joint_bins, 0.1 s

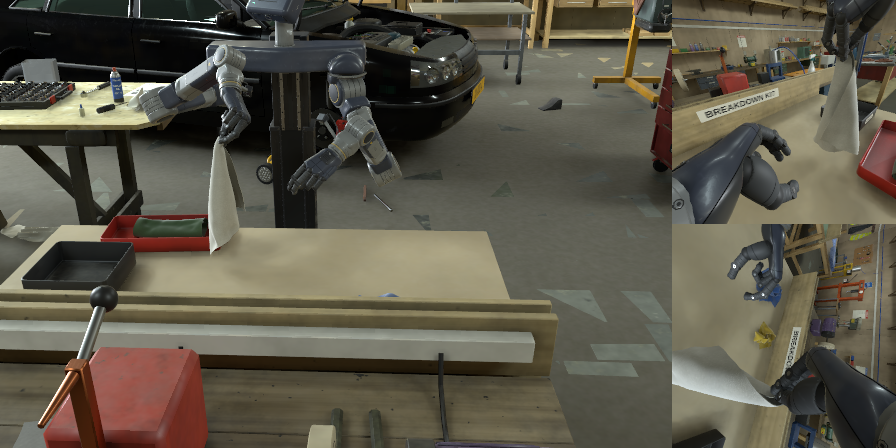R joints 24 96 -59 87 58 -92 -17, 585 -107 1198, 45 -48 -75, 57 80 -18, 0, tips 15 43 124, 25 45 124, 5 49 124, -10 43 56, -22 42 51. L joints 33 48 -38 92 66 -78 11, 551 85 1052, -7 -58 -81, -91 37 -18, 36, tips 15 -22 124, 24 -73 125, 6 -72 126, -10 -40 66, -22 -39 60. Torso joints 590. Base. Camera 2263 274 1744, -90 -4 -43, -4 100 -1

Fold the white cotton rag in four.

131 125 131 130 132 132 117 0 128 128 128 128 128 128 128 128 128 128 128 128 128 128 128 127 124 130 126 132 131 128 95 128 128 128 128 128 128 128 128 128 128 128 128 128 128 128 128 128 128 128
